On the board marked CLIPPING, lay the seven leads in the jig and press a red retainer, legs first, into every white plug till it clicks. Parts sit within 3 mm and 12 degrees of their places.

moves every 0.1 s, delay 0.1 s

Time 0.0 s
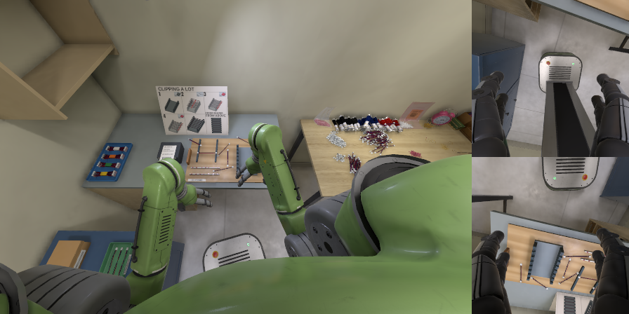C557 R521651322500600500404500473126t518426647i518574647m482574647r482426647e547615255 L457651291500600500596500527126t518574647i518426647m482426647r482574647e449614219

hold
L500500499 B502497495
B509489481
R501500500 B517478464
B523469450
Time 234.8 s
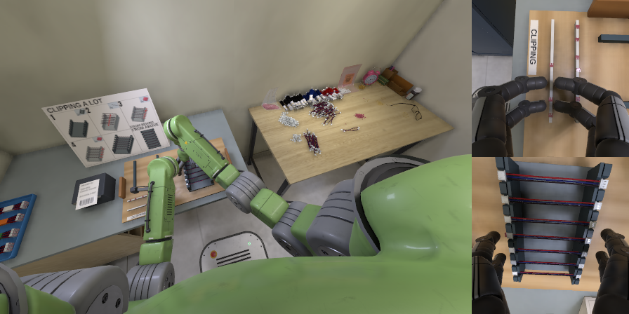C557 R452664342500600500409500458126t519422644i518579644m482578644r482422644e508615291 L413671300455588484466500594008t518512631i518488631m482487630r482513631e450621234

L502499499
hold
hold
Rt500504502i500499501m500498501r500502501 L501501500500501500500
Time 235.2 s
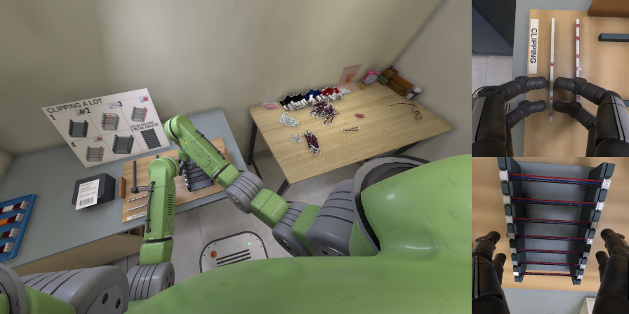C557 R452664342500600500409500458126t519422644i518579644m482578644r482422644e509615291 L413671300455588484466500594008t518512631i518488631m482487630r482513631e450621234

Rt500510502i500493502m500492502r500507502 L500503500500502500500
Rt500514502i500488502m500487502r500513502 L500503500500502500500
Rt500509501i500488502 L500503500500502500500
Rt500503500
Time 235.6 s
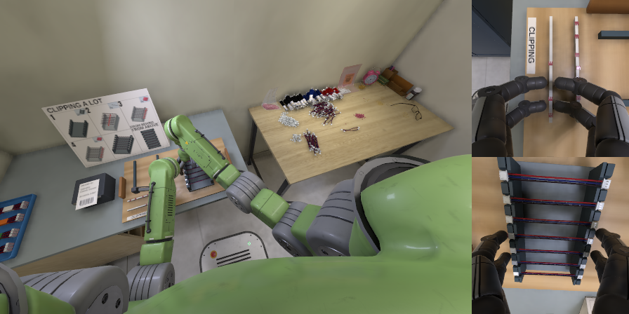C557 R452664342500600500409500458120t519433646i518569646m482568647r482431646e509615291 L413672301454588485469500595008t518512631i518488631m482487630r482513631e450621233

Rt500491499i500499500m500498500r500501500 L501500499
Rt500503503i500489503m500490503r500511503
Rt500515504i500474504m500475504r500526504
Rt500528504i500459502m500460501r500541502
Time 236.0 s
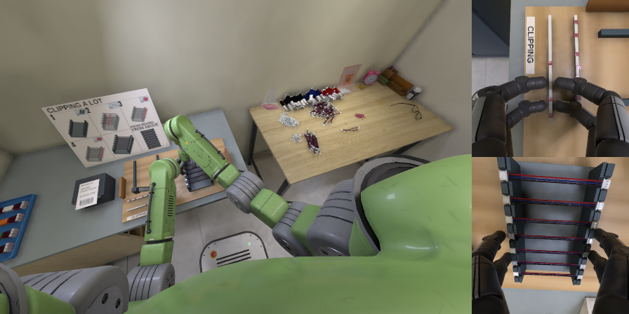C557 R452665342500600500409500458119t519431648i518566647m482564647r482433646e509615291 L413673300454588485470500595008t518512631i518488631m482487630r482513631e450622233

Rt500527503i500456501m500458500r500545501
Rm500458500
R502499500500499500500t500524503m500458500r500546501
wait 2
Rt500512502i500478503m500479502r500523503 Lt500495500i500505500m500505500r500495500
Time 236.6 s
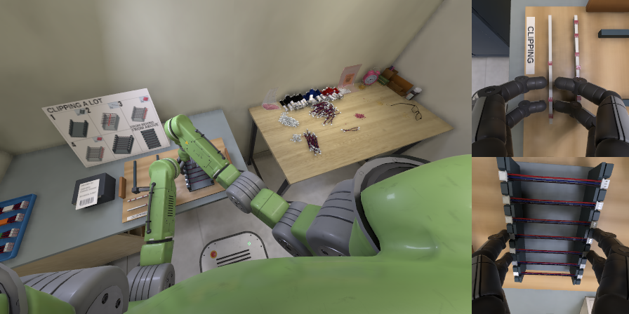C557 R452664342500600500409500459114t519435649i518565647m482563647r482434647e509615292 L413673301454588485470500595008t518512631i518488631m482487630r482513631e451622233

Rt499500500i500500501m500500501r500500501
Rt500499500i500501500m500501500r500499500 Lt500495500i500505500r500495500
Rt500498500i500501500m500501500r500498500 Lt500496500i500505500m500505500r500495500
Rt500498500i500501500m500501500r500498500 Lt500501499i500501499m500501499r500498499
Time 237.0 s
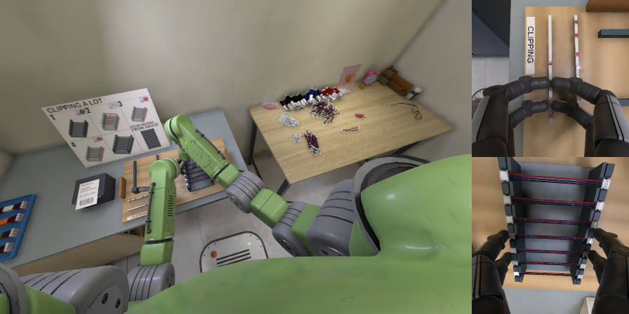C557 R452664342500600500409500458119t519433648i518568647m482566647r482432647e509615291 L413672301454588485470500595000t518507631i518492631m482491631r482509631e450622233

Rt500498500r500497500 Lt500499498i500504497m500504497r500495497
Rt500492498i500508499m500509499r500492499 Lt500500498i500502497m500503497r500497497
R501498499t500490496i500510497m500511497r500491497 Lt500498498i500505497m500506497r500494496
R501492499i500507497 Lt500499500i500501500m500503499r500497498
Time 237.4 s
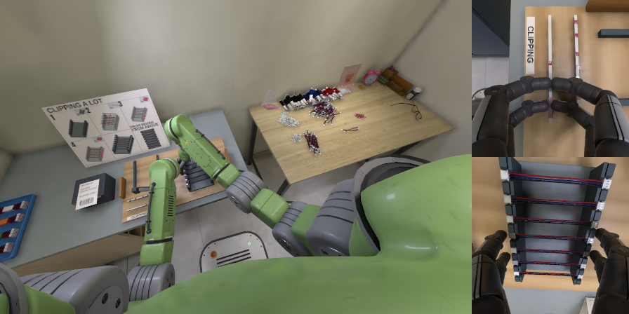C557 R452664342500600500409500458126t519428647i518574646m482572647r482426646e509615291 L413673301454588485470500595000t518507630i518494629m482492630r482509631e450622233

R502485500 L501498500i500501500
R511481504m500502499 L502492500
R523482509i500501500 L504485502m500503498
R536488514500500501500 L511480509t500500499
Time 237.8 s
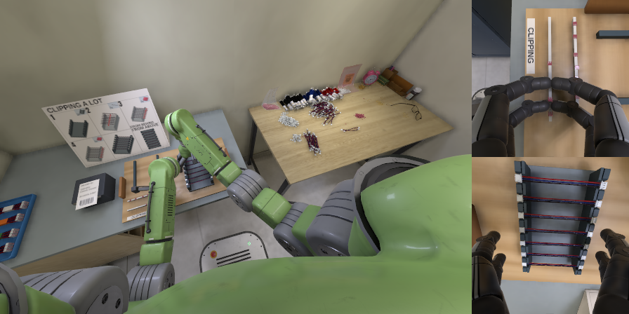C557 R455658344500600500409500458126t519422644i518578644m482578644r482421644e510613292 L414670301455588485470500595000t518507630i518494630m482492631r482509631e451621233

R545493519499501502500 L520478517
R549496521498502503500 L529482526500501501500e502494526
R549497522498502504500 L535487532500502502500t500498499i500503498m500504498r500495497
R549497522498502504500 L538490534499502503500t500496498i500506496m500507496r500492495
